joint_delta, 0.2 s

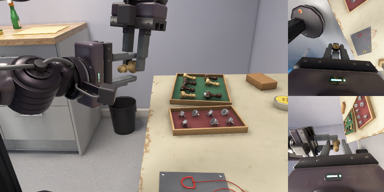R joints 59 8 -73 81 -30 17 -38, 443 285 199, -13 98 -16, 2 -16 -99, 38. L joints 132 68 -124 111 -80 25 50, 442 298 202, 3 -24 -97, 99 14 0, 26. Torso joints 692. Camera 803 -10 350, -67 61 -43, 69 72 -5

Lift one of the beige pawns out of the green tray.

R501498499496500501500462 L500500500500500500500474
